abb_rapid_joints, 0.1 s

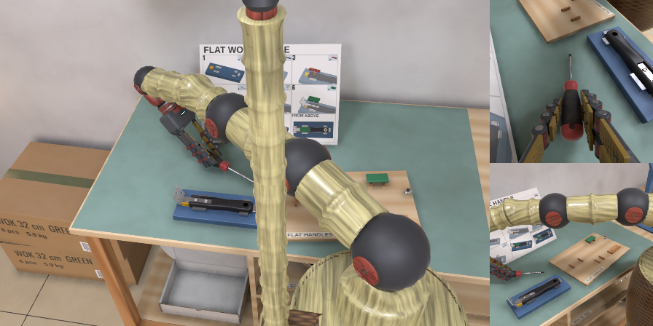R joints -46 81 2 27 -15 107 -22, 551 451 51, -25 -61 -75, -93 36 1, 31. Torso joints 145. Camera -504 127 1080, 70 15 -70, 15 -99 -6
MoveAbsJ [-46.5,81.1,2.4,27.4,-14.7,107.3,-22.0], vmax, fine, tool0;
g_MoveTo 31.3;
Set_torso [145.4];

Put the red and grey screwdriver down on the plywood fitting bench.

MoveAbsJ [-46.6,85.5,0.3,23.6,-14.6,108.3,-22.2], vmax, fine, tool0;
g_MoveTo 0.0;
